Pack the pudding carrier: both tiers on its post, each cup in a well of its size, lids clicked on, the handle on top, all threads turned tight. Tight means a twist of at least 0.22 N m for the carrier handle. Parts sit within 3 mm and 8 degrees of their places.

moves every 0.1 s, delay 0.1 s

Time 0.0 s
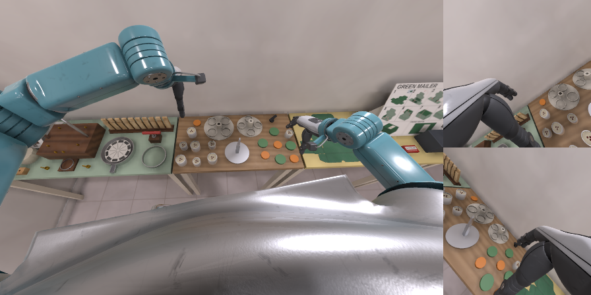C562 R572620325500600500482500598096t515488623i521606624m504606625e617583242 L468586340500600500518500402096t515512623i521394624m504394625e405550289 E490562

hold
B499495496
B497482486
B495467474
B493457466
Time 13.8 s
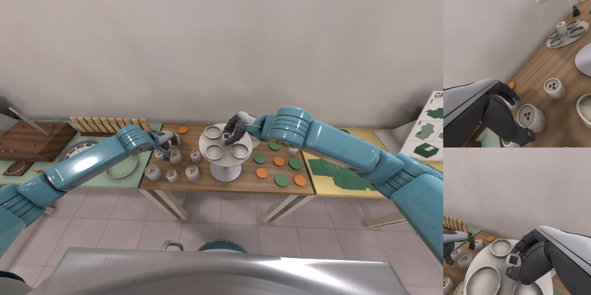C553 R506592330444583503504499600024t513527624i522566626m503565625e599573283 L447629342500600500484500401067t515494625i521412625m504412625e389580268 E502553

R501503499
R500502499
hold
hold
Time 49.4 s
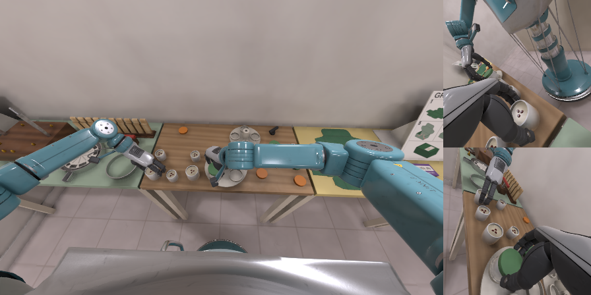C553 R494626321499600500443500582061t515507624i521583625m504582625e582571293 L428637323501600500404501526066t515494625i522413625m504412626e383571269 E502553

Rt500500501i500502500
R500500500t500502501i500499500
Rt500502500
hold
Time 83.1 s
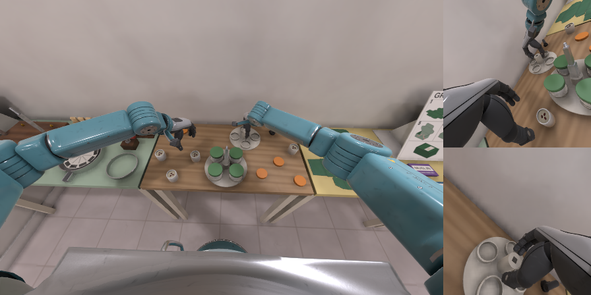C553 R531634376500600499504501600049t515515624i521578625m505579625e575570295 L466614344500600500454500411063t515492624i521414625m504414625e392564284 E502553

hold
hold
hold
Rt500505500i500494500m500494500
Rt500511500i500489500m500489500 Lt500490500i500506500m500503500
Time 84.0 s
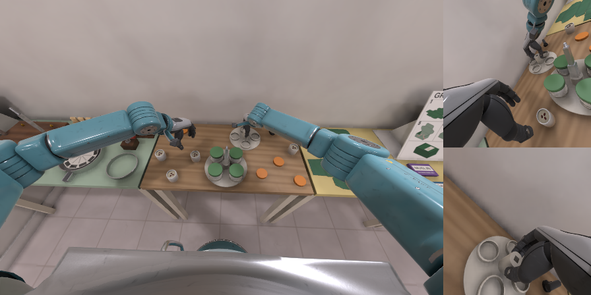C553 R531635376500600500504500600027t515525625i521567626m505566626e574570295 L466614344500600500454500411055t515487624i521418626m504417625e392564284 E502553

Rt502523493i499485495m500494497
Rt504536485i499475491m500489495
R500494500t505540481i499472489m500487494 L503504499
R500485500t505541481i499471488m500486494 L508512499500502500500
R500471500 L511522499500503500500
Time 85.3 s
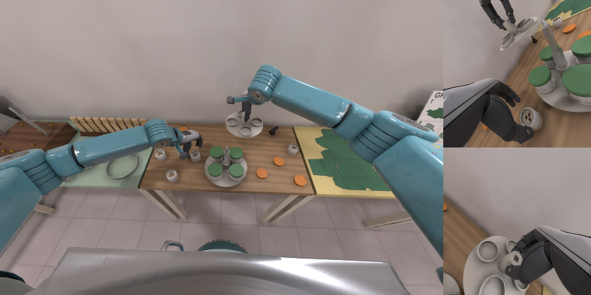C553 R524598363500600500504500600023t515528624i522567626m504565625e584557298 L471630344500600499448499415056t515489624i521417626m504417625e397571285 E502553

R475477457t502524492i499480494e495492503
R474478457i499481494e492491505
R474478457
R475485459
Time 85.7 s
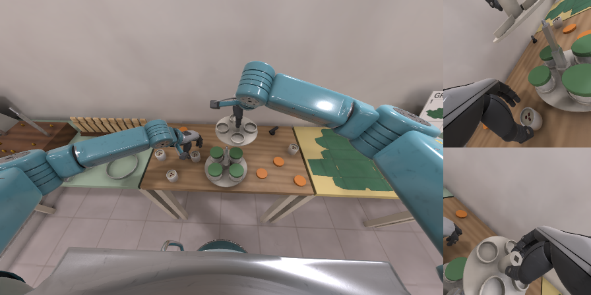C553 R514589345500600500504500600023t515527624i522567626m504564625e583554299 L471631344500600499448499415056t515489624i521417626m504417625e397571285 E502553

R477497462
R484507472t502523492i498482494m501493497
R492511486
R497510496
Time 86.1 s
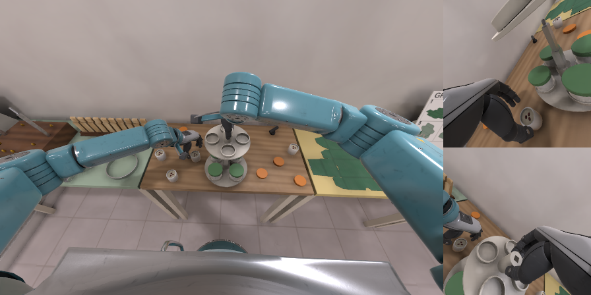C553 R506588332500600500504500600024t515527624i522567626m504564625e577555300 L471630344500600499448499415056t515489624i521417626m504417625e397571285 E502553

R499508499499499500500t503525491i499481493
R500505500t503527491i499480493m501492497
R500503500
Rt503528490i498479493
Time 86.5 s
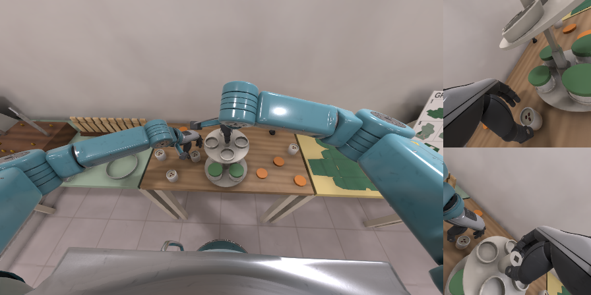C553 R505591331500600499503501600023t515527624i522566626m504564625e576557300 L471630344500600499448499415056t515489624i521417626m504417625e397571285 E502553

hold
hold
R501502500501504500500 L500506499501501500500
R501505500503507500500t503527491i499480493m500492497 L500512499
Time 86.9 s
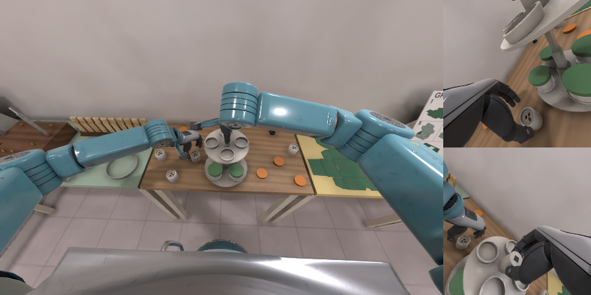C553 R505591331500600499504501600024t515527624i521566626m504564625e576558300 L471631344500600500448500415056t515489624i521417626m504417625e397571285 E502553

R500508500 L500516500
R500509499 L500516500e503503499
R500508500 L501513500
R500507500t503526491m501493497 L501508500
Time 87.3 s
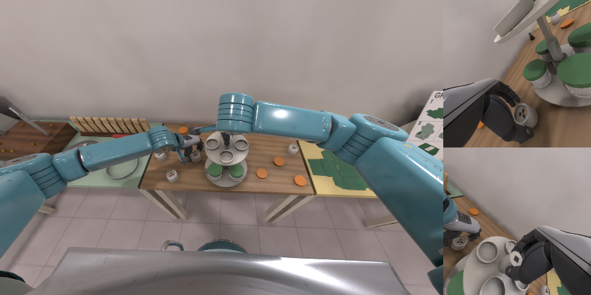C553 R506595331500600502510498600023t515527624i522566626m504564625e576560299 L471637344500600500447500415056t515489624i521417626m504417625e398573284 E502553

R500508500 L500505499
R500509500
R500512500
R500515500e501504499
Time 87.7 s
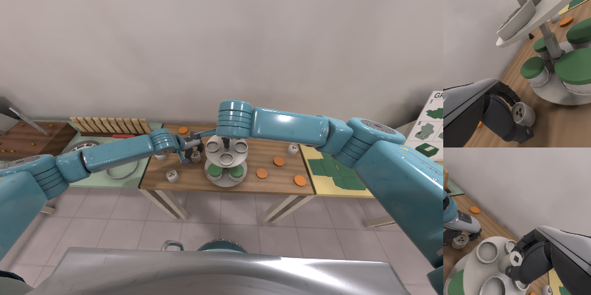C553 R506599331500600502509498600024t515527624i522566626m504564625e576562299 L471639344500600500447500415056t515489624i521417626m504417625e399574284 E502553

R500516500
R500516500
R500516500
R500515499
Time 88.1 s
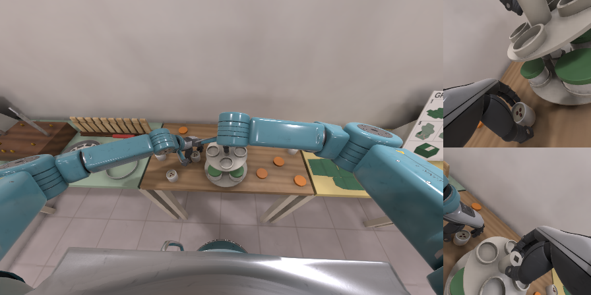C553 R506606331500600502510499600024t515527624i522566626m504564625e576564298 L471639343500600500447500415056t515489624i521417626m504417625e398574284 E502553

R500510500
R500506500
R500503500
hold
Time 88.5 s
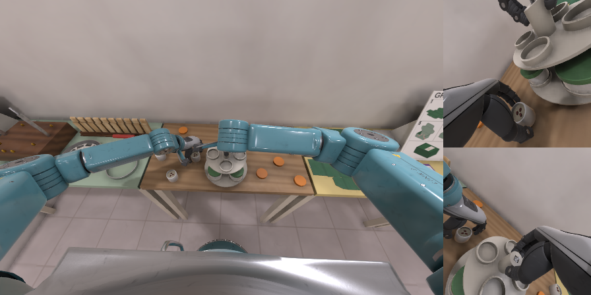C553 R506610331500600502509498600024t515527624i522566626m504564625e576567296 L471639343500600500447500415056t515489624i521417626m504417625e398574284 E502553

hold
R500501500t502514497i499490497m500496499 Lt500495500i500505500m500505500
Rt500500501i500499500m500499500 Lt500489500i500511500m500511500
Rt500499500i500501500m500501500 Lt500488500i500512500m500512500
Rt500499500i500502500m500502500 Lt500497500i500504500m500504500
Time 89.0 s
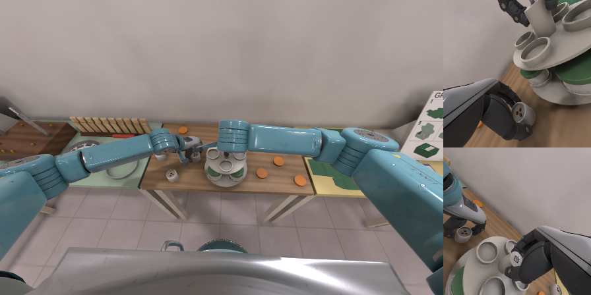C553 R506610331500600502509498600026t515525625i522567626m504565625e576567296 L471639343500600500447500415043t515482625i521425626m504425625e398574284 E502553

Rt500499499i500502500m500503500 Lt501491498i500506499m500502499
Rt500498500i500503500m500503500 Lt502475493i499516496m500506498
Rt500492500i500508500m500508500 Lt504461485i499526492m500512496
Rt500488500i499512500m500513500 Lt504461484i499527490m500513495
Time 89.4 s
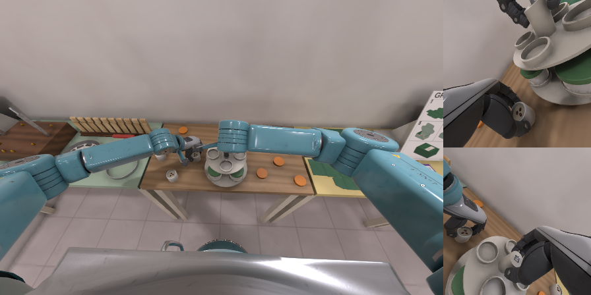C553 R506610331500600502509498600031t515523624i522570626m504568625e576567296 L471639343500600500447500415035t515477624i521427626m504428625e398574284 E502553

Rt501489500i499511500m500513500 Lt504460484i499530489m501515495
Lt504462485i499530490
Ri500502499 Lt504464486i499528491m501514496
Rt500499500 Lt503467488i499524493m500511497
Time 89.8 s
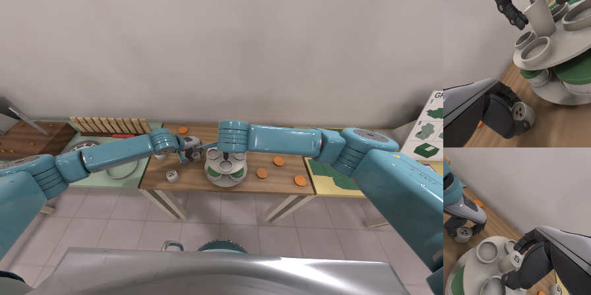C553 R506610331500600502509498600055t515512625i521582626m504582625e576567296 L471639343500600500447500415033t515477624i522428625m504429624e398574284 E502553

Lt503471490i498520494m500509497
Lt502474492i499518495m500508498
R500495500 L500494500t502477494i499516496m501507498
R500487500 L500485500t502479494i499515496
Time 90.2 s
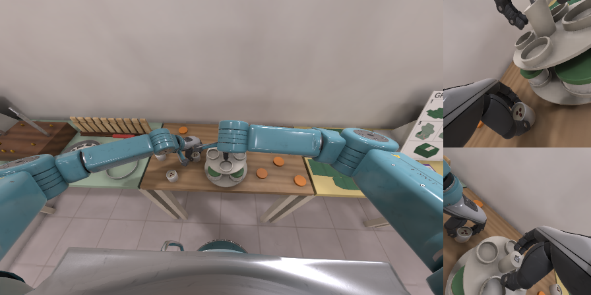C553 R506610331500600502509499600056t515511625i521582625m504582625e576567296 L471639343500600500447500415034t515478624i521428625m504429625e398574284 E502553

R507485502 L500473501t502480495i499514497m501506498
R519491505 L500461500t502480495
R532501509e530494493 L503452499t502477494i500516496m500507498
R542509512500499500500e539495488 L508449496t502475493i499518495m500508498
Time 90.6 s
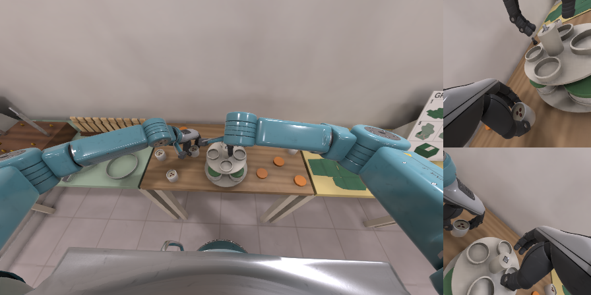C553 R513606333500600502509498600056t515511625i521582625m504582625e583564296 L471623343500600500447500415035t515478624i521428625m504429625e396568285 E502553

R547513514 L518454491t503473492i499519495
R549516514499499500500 L529464484500500500500m500509498
R549515514 L537475479e520496516
R549515513500499500500 L539486478e524501516
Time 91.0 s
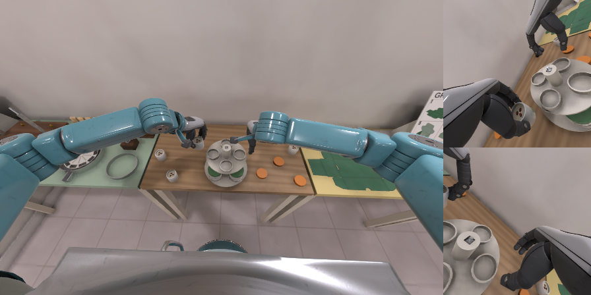C553 R531612338500600501508499600056t515511625i521582625m504582625e597564290 L480608338500600501447501415034t515478624i521428625m504429625e398564289 E502553

R549515513500499500500 L532494482e522503513
R549515514500499500500 L518500490t502474492i499518495m501508497
R548515514500499500500 L508503495t502475493i499517495
R548515514500499500500 L505504497
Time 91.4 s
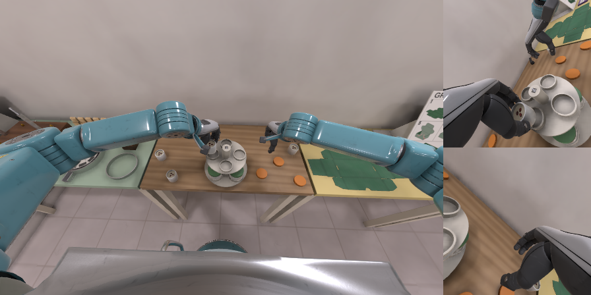C553 R552618344500600501506499600056t515511625i521582625m504582625e610562280 L491606332500600501447501415034t515478624i521428625m504429625e406565294 E502553

R549515514500499500500e518492483 L504502498
R549515514 L502501499
R547514513500499500500 L501501499
R544514512
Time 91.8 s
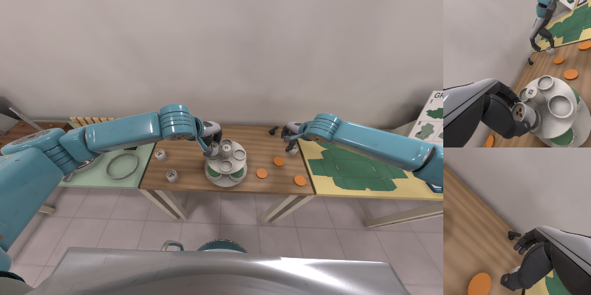C553 R573625350500600500505500600056t515511625i521582625m504582625e618559272 L492607331500600501447501415034t515478624i521428625m504430625e408566295 E502553

R534511509
R519508505
R508506503
R504506502
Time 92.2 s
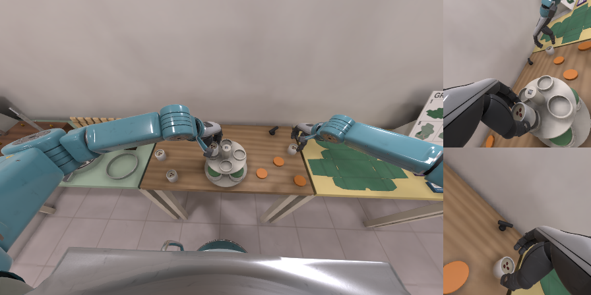C553 R585629354500600500504500600056t515511625i521582625m504582625e621559269 L493607331500600501447500415034t515478624i521428625m504430625e408566295 E502553

R502505501
R502503500
hold
hold
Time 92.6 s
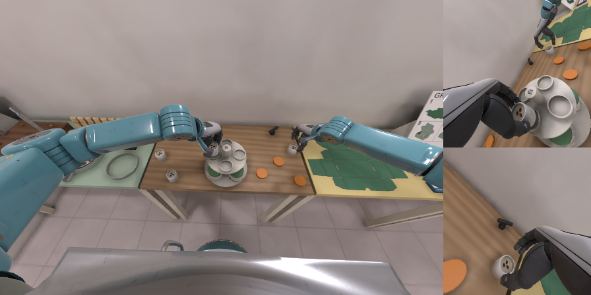C553 R586631354500600500504500600056t515511625i521582625m504582625e620560269 L493607331500600501447500415034t515478624i521428625m504430625e408566295 E502553

hold
R500506500500499500500 L500503500
R500512500 L500506501500500501500
R499516500 L500508501
R500516500 L500507500
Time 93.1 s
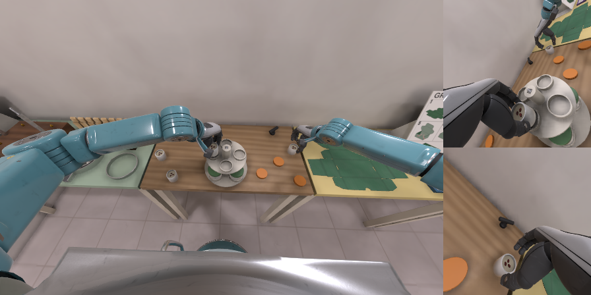C553 R586634354500600500503500600056t515511625i521582625m504582625e619562270 L492609332499600501447500415034t515478624i521428625m504430625e408567295 E502553

R500513500 L500508500
R500508500 L500508500
R500504500 L500506500
L500504500
